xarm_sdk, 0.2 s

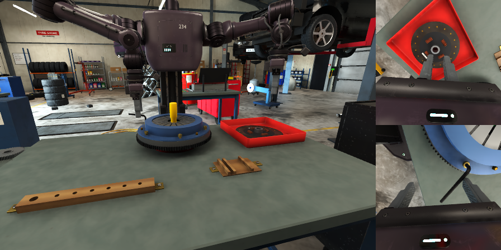R 276 -193 963, -2 1 -100, 100 -4 -2, 96. L 422 348 1047, 0 0 -100, 77 -63 0, 20. Base. Camera 1068 -154 1135, -93 21 -29, 22 98 -1
right.set_servo_cartesian([276.4, -193.1, 962.7, -178.9, -0.4, 87.5])
right.set_gripper_position(743)
left.set_servo_cartesian([422.2, 348.4, 1046.9, 179.9, -0.1, 50.7])
left.set_gripper_position(155)
base.move(0.0, 0.0, 0.0)

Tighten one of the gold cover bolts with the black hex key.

right.set_servo_cartesian([259.7, -182.2, 961.3, -178.8, -0.4, 89.5])
right.set_gripper_position(742)
left.set_servo_cartesian([423.2, 349.6, 1045.9, 179.9, 0.0, 50.7])
base.move(0.0, -0.1, 0.0)
